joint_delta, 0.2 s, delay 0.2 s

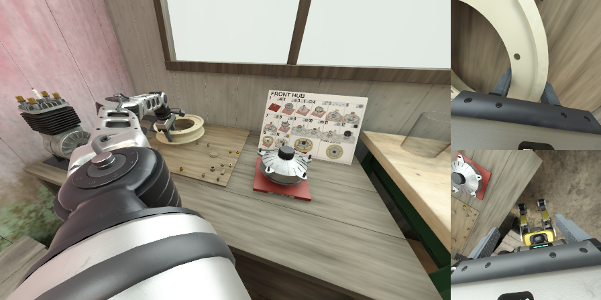R joints 163 -9 -133 53 -7 109 -135, 341 27 488, 0 0 -100, 0 -100 0, 110. L joints 95 96 -109 37 102 -68 -99, 196 815 61, 14 18 -97, -61 -76 -23, 48. Torso joints 358. Base. Head 60 35. Camera 85 78 449, 42 71 -57, 86 -51 0

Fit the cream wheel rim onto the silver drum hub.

R503505500508500496499500 L535587646698324417624491 E499500
